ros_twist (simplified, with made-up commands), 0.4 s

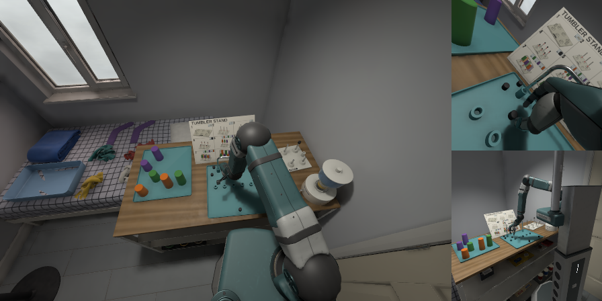R 499 297 56, -1 1 -100, 85 53 0, 15, tips 15 25 125, 15 68 126, 7 43 74. Base. Camera 13 188 959, 60 12 -79, 20 -98 0

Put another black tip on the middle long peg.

twist: {linear: {x: -0.001, y: 0.006, z: -0.031}, angular: {x: 0.00, y: 0.01, z: 0.03}}
gripper: {position: 0.015}
thumb: {thumb_x: 0.000, thumb_y: 0.000, thumb_z: 0.000}
index: {index_x: 0.000, index_y: 0.000, index_z: 0.000}
middle: {middle_x: 0.000, middle_y: 0.000, middle_z: 0.000}
cmd_vel: {linear: {x: 0.000, y: 0.000}, angular: {z: 0.000}}
